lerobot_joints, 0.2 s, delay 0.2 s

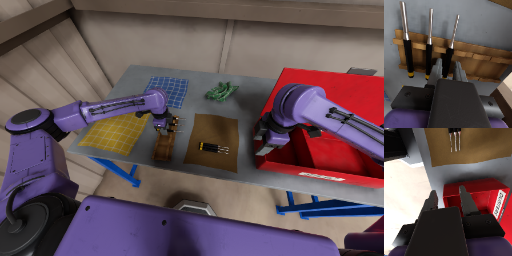R joints 85 62 107 131 -38 -126 24, 373 -190 172, 0 0 -100, 100 2 0, 50. L joints 83 53 86 110 -67 -99 0, 470 200 32, 0 0 -100, -100 -5 0, 28. Torso joints 749. Base. Head 9 56. Camera 120 11 603, 55 8 -83, 15 -99 0
{"right_j1.pos": 85.4, "right_j2.pos": 61.7, "right_j3.pos": 107.4, "right_j4.pos": 131.2, "right_j5.pos": -38.2, "right_j6.pos": -126.3, "right_j7.pos": 23.6, "right_grip.pos": 53, "left_j1.pos": 82.9, "left_j2.pos": 53.3, "left_j3.pos": 86.1, "left_j4.pos": 109.7, "left_j5.pos": -66.8, "left_j6.pos": -99.2, "left_j7.pos": 0.4, "left_grip.pos": 29, "t1.pos": 749.0, "forward.pos": 0.0, "left.pos": 0.0, "turn_left.pos": 0.0, "pan.pos": 8.7, "tilt.pos": 56.1}

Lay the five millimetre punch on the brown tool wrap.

{"right_j1.pos": 85.4, "right_j2.pos": 61.7, "right_j3.pos": 107.4, "right_j4.pos": 131.2, "right_j5.pos": -38.2, "right_j6.pos": -126.3, "right_j7.pos": 23.6, "right_grip.pos": 53, "left_j1.pos": 82.9, "left_j2.pos": 53.3, "left_j3.pos": 86.1, "left_j4.pos": 109.6, "left_j5.pos": -66.8, "left_j6.pos": -99.2, "left_j7.pos": 0.4, "left_grip.pos": 14, "t1.pos": 749.0, "forward.pos": 0.0, "left.pos": 0.0, "turn_left.pos": 0.0, "pan.pos": 8.7, "tilt.pos": 55.9}
